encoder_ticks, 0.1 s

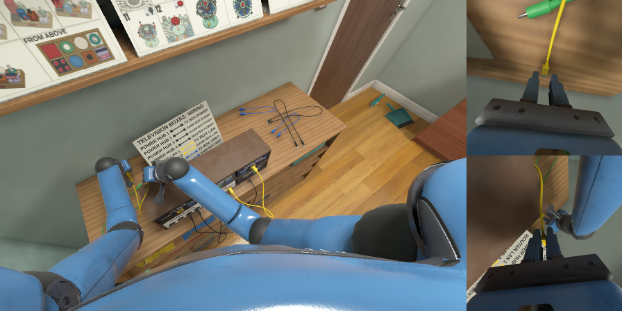R joints -47 16 97 12 -69 44, 452 253 224, 33 64 -69, -19 76 62, 13. L joints 23 20 67 0 -60 1, 605 442 41, 40 17 -90, -41 91 -1, 23. Torso joints 742. Base. Camera 98 -12 873, 52 -9 -85, -17 -99 0
1508,2231,3154,2184,1265,2545,13,2314,2276,2805,2048,1360,2056,23,742,0,0,2048

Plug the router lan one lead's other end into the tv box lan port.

1508,2230,3155,2184,1265,2545,0,2313,2282,2758,2048,1401,2057,25,742,0,0,2048
